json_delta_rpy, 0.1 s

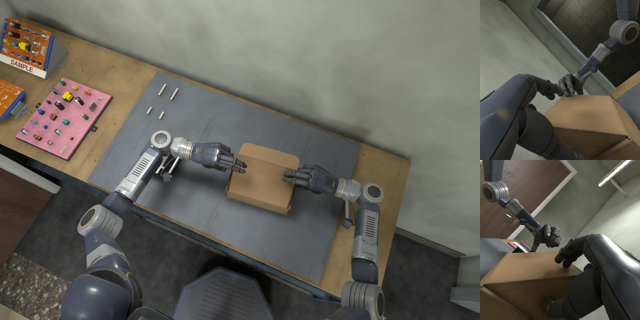R 543 -94 1007, 6 80 -60, -10 60 79, 57, tips 15 11 124, 23 82 125, 6 84 125, -10 40 67, -21 39 60. L 520 105 1019, 13 -77 -63, 6 64 -77, 95, tips 16 8 124, 24 -103 125, 6 -101 126, -10 -40 66, -21 -39 60. Base. Camera 194 -28 1949, 36 12 -93, 32 -95 0

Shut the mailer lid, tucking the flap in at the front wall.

{"right": {"grip": 0.56, "middle": {"middle_x": 0.3, "middle_y": -1.2, "middle_z": 0.1}}, "left": {"position": {"x": -6.1, "y": -1.7, "z": -1.9}, "rotation": {"roll": 1.8, "pitch": 1.7, "yaw": 3.0}, "grip": 1.00, "index": {"index_x": 0.2, "index_y": -1.1, "index_z": -1.0}}}
